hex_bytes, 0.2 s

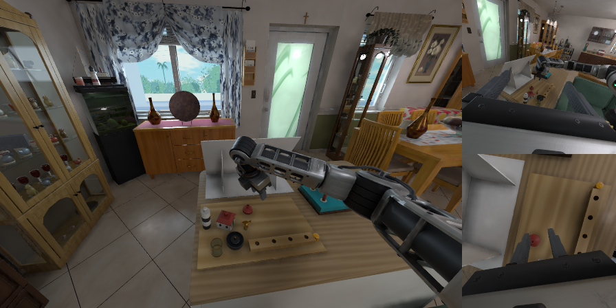R 99 369 428, 32 91 25, 54 4 -84, 36. L -308 95 178, 82 7 57, 56 5 -82, 110. Base. Camera 494, 0 45 89, 100 0 0

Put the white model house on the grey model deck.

61378677B7297D598BAC4800800800800800800000800800800
